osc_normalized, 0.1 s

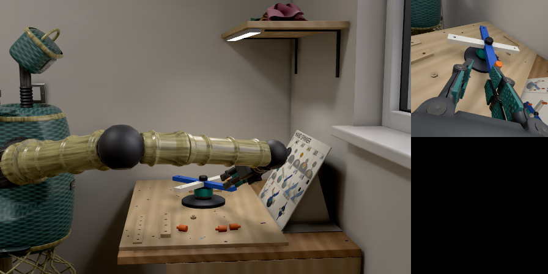R 764 -130 134, -51 71 -49, 81 59 2, 34. Camera 696 -1839 519, -1 99 -14, 100 1 -1

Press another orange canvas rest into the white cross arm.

[0.006, -0.073, -0.035, -0.091, -0.097, 0.138, 0.39]
